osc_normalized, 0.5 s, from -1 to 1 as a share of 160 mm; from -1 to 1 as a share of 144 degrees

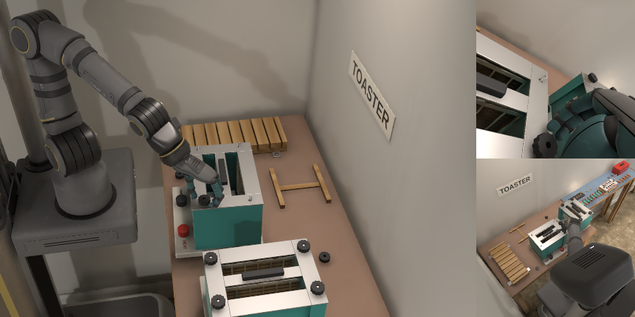R 333 -181 173, 0 0 -100, 84 -55 0, 33, tips 13 16 104, 17 62 105, 3 62 105. Base. Camera 256 -1022 1009, 13 75 -65, 99 -17 0

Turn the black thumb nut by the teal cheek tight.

[0.002, -0.008, -0.001, 0.000, 0.003, 0.437, 0.18, 0.000, 0.000, 0.000, 0.000, 0.000, 0.000, 0.000, 0.000, 0.000, 0.000, 0.000, 0.000]
